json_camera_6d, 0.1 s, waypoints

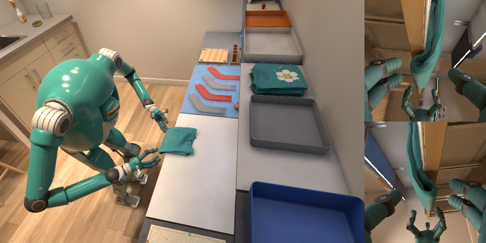R -137 176 1071, 85 -38 37, 0 70 71, 60, tips 0 -39 145, 12 38 147, -12 38 146. L -93 26 1210, 55 59 -58, -1 -69 -72, 59, tips 0 38 146, 12 -38 147, -12 -37 147. Base. Camera 877, -7 -70 -71
{"right": {"position": [-0.137, 0.176, 1.071], "rotation": [0.530, 0.604, -0.595, 0.001, 0.701, 0.713], "gripper": 0.060, "thumb": [0.000, -0.039, 0.145], "index": [0.012, 0.038, 0.147], "middle": [-0.012, 0.038, 0.146]}, "left": {"position": [-0.093, 0.026, 1.210], "rotation": [0.832, -0.407, 0.376, -0.014, -0.693, -0.721], "gripper": 0.059, "thumb": [0.000, 0.038, 0.146], "index": [0.012, -0.038, 0.147], "middle": [-0.012, -0.037, 0.147]}, "base": [0.000, 0.000, 0.000]}

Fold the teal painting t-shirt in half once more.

{"right": {"position": [-0.132, 0.173, 1.075], "rotation": [0.528, 0.608, -0.593, 0.000, 0.698, 0.716], "gripper": 0.061, "thumb": [0.000, -0.039, 0.145], "index": [0.012, 0.039, 0.147], "middle": [-0.012, 0.038, 0.146]}, "left": {"position": [-0.090, 0.031, 1.205], "rotation": [0.831, -0.405, 0.382, -0.007, -0.694, -0.720], "gripper": 0.059, "thumb": [0.000, 0.039, 0.146], "index": [0.012, -0.037, 0.147], "middle": [-0.012, -0.037, 0.147]}, "base": [0.000, 0.000, 0.001]}
